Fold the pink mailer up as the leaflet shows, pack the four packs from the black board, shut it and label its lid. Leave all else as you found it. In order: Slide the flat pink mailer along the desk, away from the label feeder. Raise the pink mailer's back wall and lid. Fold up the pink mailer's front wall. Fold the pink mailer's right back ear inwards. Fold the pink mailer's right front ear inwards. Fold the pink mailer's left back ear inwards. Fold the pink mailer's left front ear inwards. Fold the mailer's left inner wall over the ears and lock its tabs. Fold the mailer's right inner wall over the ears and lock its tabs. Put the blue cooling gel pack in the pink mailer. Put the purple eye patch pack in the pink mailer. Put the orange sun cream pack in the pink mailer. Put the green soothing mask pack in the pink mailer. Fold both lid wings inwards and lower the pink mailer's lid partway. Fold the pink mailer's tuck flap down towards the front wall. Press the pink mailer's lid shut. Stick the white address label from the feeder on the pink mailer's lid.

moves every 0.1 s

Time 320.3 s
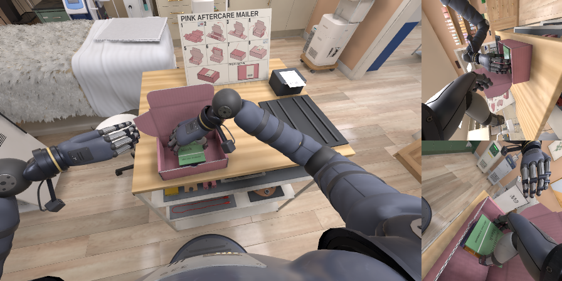C554 R483623327497599516402500481080t515501625i521596626m504596625r488595622l472604602e576605304 L436598323513545588401514507078t515500624i521407625m504407625r487406621l472406607e387614217 E492554

R500514500
R500507500
hold
Rt502516501r499498500
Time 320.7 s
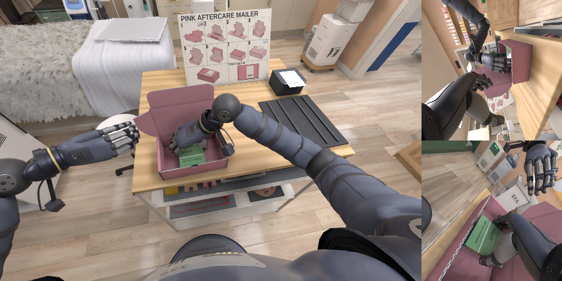C554 R483625327497599517402500481080t515501624i521595626m504596625r488595622l472604602e577607302 L436598323513545589401514507078t515500624i521407625m504407625r487406621l472406607e387614217 E492554

R500501500
Rt501512501i500495501m500496501l500499501
Rt500504500i500498500m500499500r501500500l500500501
Rt499499500i500501500m500501500r501501500
Rt499498500i500502500m500502500r501503500
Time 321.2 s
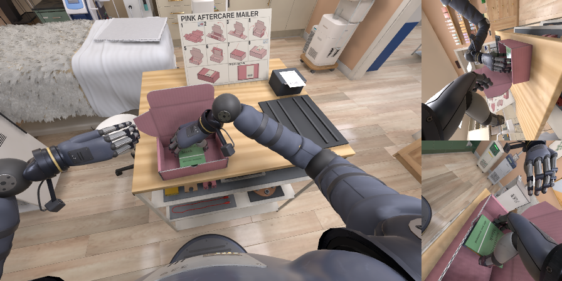C554 R483625327497599517402500481081t515500624i521596625m504596625r488596622l472604603e577607302 L436598323513545588401514507078t515500624i521407625m504407625r487406621l472406607e387614217 E492554

Rt500497500i500503500m500503500r500504500
Rt500497500i500503501m500504500r500504500l500501499
Rt500494500i500504500m500504500r500504500l499503498
Ri500502500m500503500l499503499
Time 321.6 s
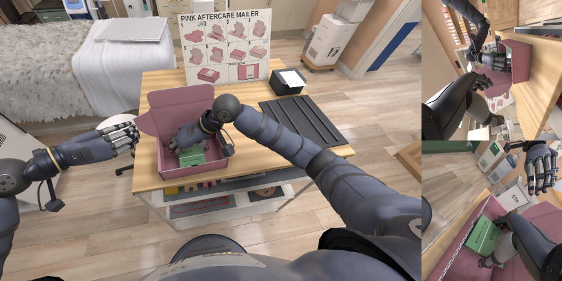C554 R483626327497599517402500481092t515494624i521601626m504601625r488601622l473601604e577607302 L436598323513545588401514507078t515500624i521407625m504407625r487406621l472406607e387614217 E492554

hold
hold
Rl500499501
Rl500498502
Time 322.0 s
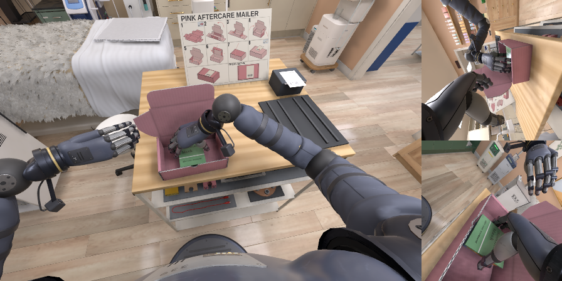C554 R483626327497599517402500481095t515492624i521602626m504602625r488602622l472604602e577607302 L436598323513545588401514507078t515500624i521407625m504407625r487406621l472406607e387614217 E492554

hold
hold
R500498500 L500498500
R500493500e499494498 L500493500e501493499
R500485500e499486498 L500485500e502485499
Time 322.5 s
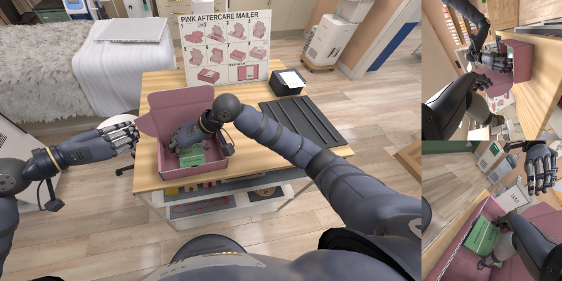C554 R483625327497599517402500481095t515492624i521602626m504602625r488602622l472602604e577608302 L436598323513545588401514507078t515500624i521407625m504407625r487406621l472406607e387615217 E492554

R500479500e500479499 L500478499e501479499
R501474499e500477502 L500474499e498477501
R500474499e500477502 L500474500e497477502
R500477500e500478501 L500477501e499478501
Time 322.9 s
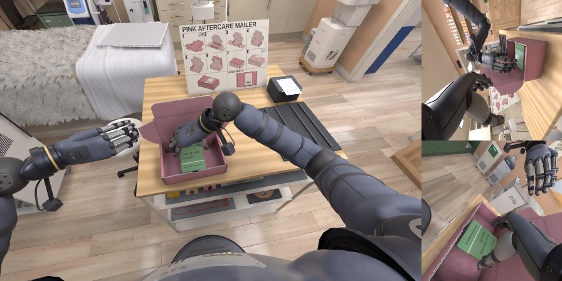C554 R483624327497599517402500481095t515492624i521602626m504602625r488602622l472602604e576608302 L436597323513545588401515507078t515500624i521407625m504407625r487406621l472406607e386614218 E492554

R500478501e500478500 L500478500e500478500
R500478500e500478500 L501478500e500478500
R500479500e500479500 L501479499e500479499
R500480500e500480500 L500480500e501480499
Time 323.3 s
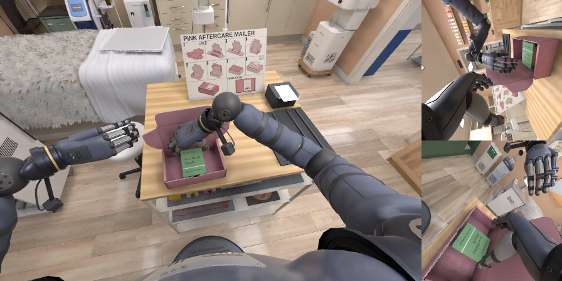C554 R483624327497599517402500481095t515492624i521602626m504602625r488602622l472602604e576606302 L436597323513545588401514507078t515500624i521407625m504407625r487406621l472406607e386613218 E492554

R500480500e500480499 L500480500e501480499
R500484500e501481498 L500484500e502480497
R500491500e501487498 L500491500e503487497
Le502495498
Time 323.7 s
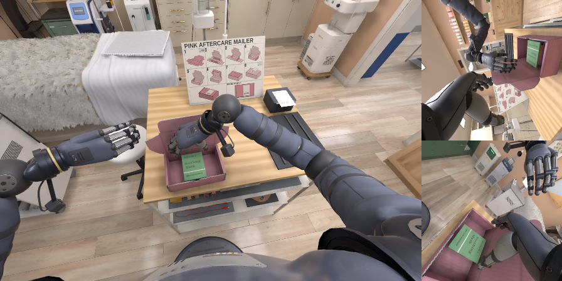C554 R483626327497599517402500481095t515492624i521602626m504602625r488602622l472602604e577607302 L436599323513545589401514507078t515500624i521407625m504407625r487406621l472406607e387614217 E492554

hold
hold
R500499500 L500499500
hold
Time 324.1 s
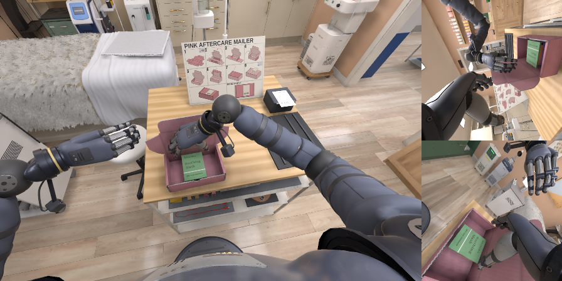C554 R483626327497599517402500481095t515492624i521602626m504602625r488602622l472602604e577607301 L436599323513545588401514507078t515500624i521407625m504407625r487406621l472406607e387614217 E492554

R504496500502499503500t500508500i500494500m500491500r500492500l500497502 L502503500501500500500t500497501i500504501r500504500l500503501
R511490502505497509500t500512500i500491500m500488500r500488500l500494503 L506510501503500501500t501486501i499509501m500503500
R519494504507494516500t500510500i500490499m500489500 L509515502505500501500t500497500i500503500m500501500l500502501
R524506505508492520500t500503499i500498499m500495500l500493503 L511516501505500501500t501487500i500507500m500504500
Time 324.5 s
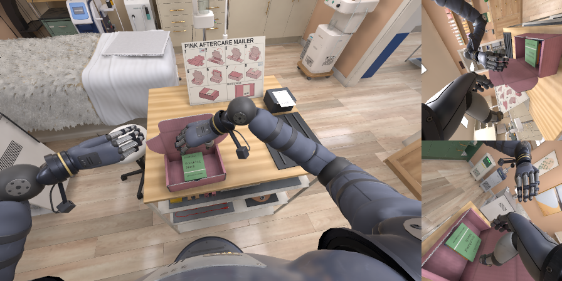C554 R487624328484596522404489476074t515503625i521592626m504591625r488591622l472597606e585608297 L438602324513541590401514508065t515491625i521413626m504408625r487409621l472408608e391616215 E492554

R526514506511492521500t500501500i500501500m500499500 L511516501505500501500t500504499i500497500m500502500
R526515507514493521500t500501500i500498500 L510516502505500501500
R524513508517495518500i500497500 L508517502505500501500
R522510508519496514500 L508517502505500501500
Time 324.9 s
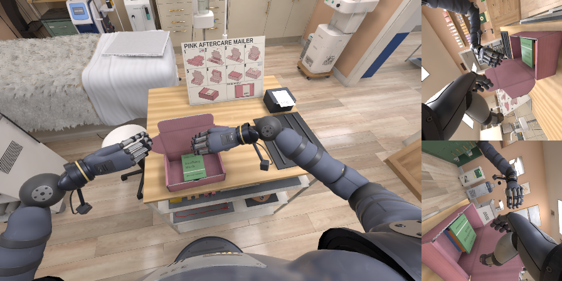C554 R498629332452578540414468460071t515504624i521590625m504590625r488590622l472592608e600611279 L442610325512534593401511509069t515495624i521411626m504410625r487410621l472408608e396620212 E492554

R520506507521497511500 L509517502505501501500
R519503507523499509500 L509516502505501501500t500501500
R518501507524500507500 L509516502505500501500
R515499507524500506500m500499500 L509517501505500501500
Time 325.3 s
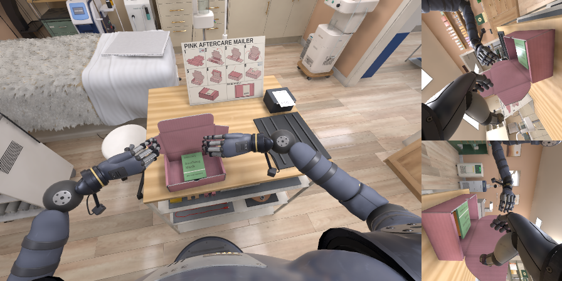C554 R506629336443554562419473448071t515504624i521590625m504590625r488590622l472592608e606613266 L447617326512526596401509510070t515496624i521411626m504410625r487410621l472408608e402623209 E492554

R514499507524501505500 L509517502506500501500
R514499507523502504500 L509517502505500501500
R514498507523502504500 L509516502505500501500
R514498507524502503500 L509516502505501502500
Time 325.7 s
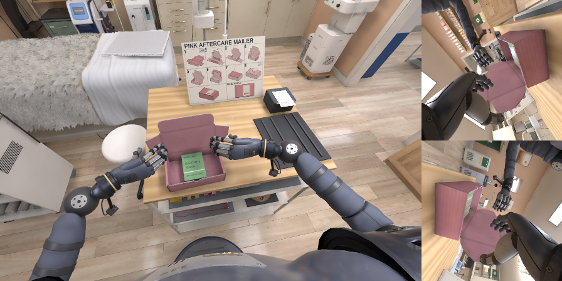C554 R512627339442527577419487443070t515504624i521590625m504589625r488590622l472592608e605617255 L451624327512519597401507511070t515496624i521411626m504410625r487410621l472408608e408625207 E492554

R510498506519502503500 L507513502504500501500
R505499503510501501500 L504506501502500500500
R501500501
L499500500
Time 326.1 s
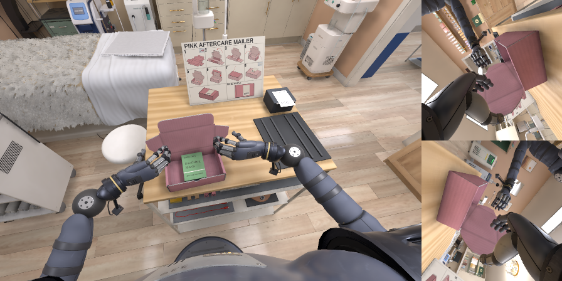C554 R514627341443516581418494443070t515504624i521590625m504589625r488590622l472592608e602620250 L452627327512516598401506512070t515496624i521411626m504410625r487410621l472408608e411626206 E492554

hold
hold
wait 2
L499499500
hold
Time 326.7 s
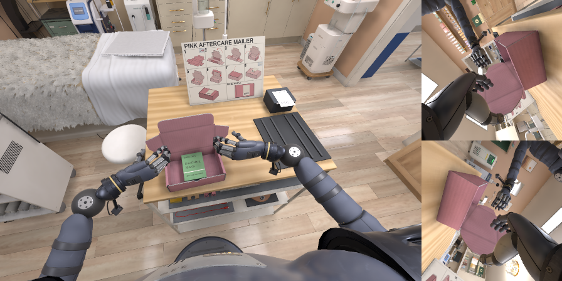C554 R514626341443516581418494443070t515504624i521590625m504589625r488590622l472592608e602620250 L452626327512516598401506512070t515496624i521411626m504410625r487410621l472408608e411626206 E492554

hold
hold
R498500505 L499500505
R497500511 L497500511500501500500
R496500514500501500500 L496500515
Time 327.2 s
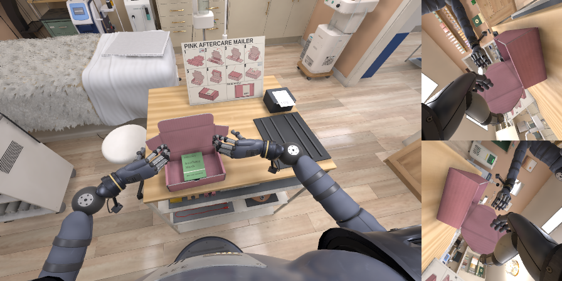C554 R513626343443516581418494443070t515504624i521590625m504589625r488590622l472592608e601621252 L451626329513516598401506512070t515496624i521411626m504410625r487410621l472408608e410627209 E492554

R496500514 L496500515
R496500513500501500500 L497501513500501500500
R497499511500501500500 L497500511
R499499507 L498500507
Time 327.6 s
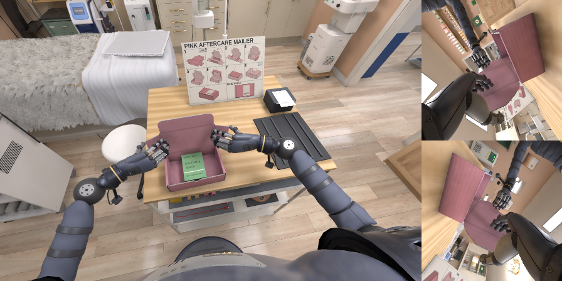C554 R512626348444516582417494444070t515504624i521590625m504589625r488590622l472592608e598622256 L450627335514516598401506513070t515496624i521411626m504410625r487410621l472408608e409628215 E492554

R500500503 L499500503
hold
hold
R498500499t500504500i500495500m500496500r499496500l500494501 L503500500t500496500i500503500m500504500r500505500l500506501
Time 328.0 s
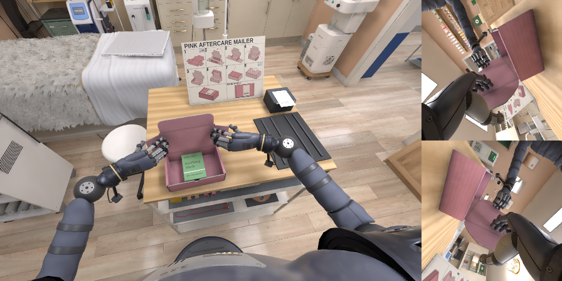C554 R512626349444516582417494445070t515504624i521590625m504589625r488590622l472592608e598622257 L449627336514516598401506513070t515496624i521411626m504410625r487410621l472408608e409628216 E492554

R496500498500501500500t500505500m500495500r499495500l500492501 L505500501500499500500t500495500m500505500r500506500l500507501
R495500498t500505500i500495500m500495500r500495500 L505500501t500495500i500504500m500505500r500506500l500506500
R495501498500503500500t500505500i500495500m500495500r500495500l500495500 L505500500500498501500t500495500i500504500m500505500r500505500l500505500
R495501495500508498500t500504500i500495500m500495500r500495500l500495500 L506501498499492502500t500495500i500504500m500505500r500505500l500505500e513504492
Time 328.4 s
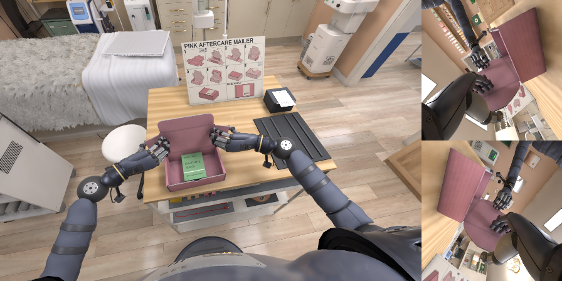C554 R510627349446516582416494446060t515509624i521584625m504584625r487585622l472584609e597622256 L451627336513516598401506512061t515491624i521414626m504415626r487416621l472416609e410628216 E492554

R495501492500514497500t500504500i500495500m500495500r500495500l500495500 L508501496499486502500t500496500i500504500m500505500r500505500l500505500
R496500491501516497500t500499500i500495500m500495500r500495500l500495500 L509500495500484502500t500501500i500504500m500505500r500505500l500505500
R495500491501516498500i500495500m500495500r500495500l500495500e496505484 L509499495500484503500i500504500m500505500r500505500l500505500
R493499492501515498500i500495500m500495500r500495500l500495500e474518472 L508500496499485503500i500505500m500505500r500505500l500505500e547507486
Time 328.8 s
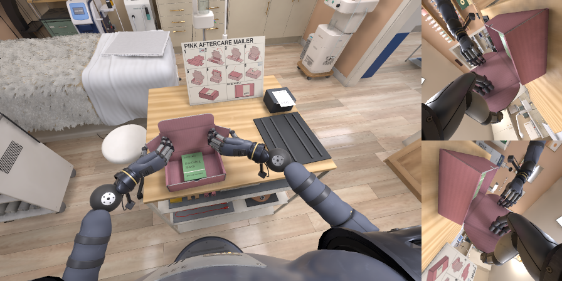C554 R509627346466517593406498466055t515507624i521577625m504577625r487578622l472576609e599622251 L454627335490517598401502490056t515493624i521420626m504423625r487423621l472424609e423631209 E492554

R492499492501516498500t500501500i500495500m500495500r500495500l500495500 L509501497499485502500t500499500i500505500m500505500r500505500l500505500e547504488
R492500493501517498500i500495500m500495500r500495500l500495500 L510501496499486502500i500506500m500505500r500505500l500505500e548501489
R492501493500517497500t500503500i500495500m500496500r500495500l500495500e438520458 L510500496499486502500t500498500i500506500m500505500r500504500l500505500e550498490
R493501493500512498500t500503500i500495500m500495500r500495500l500495500e457510472 L510500496500491501500i500506500m500505500r500504500l500505500e536497492
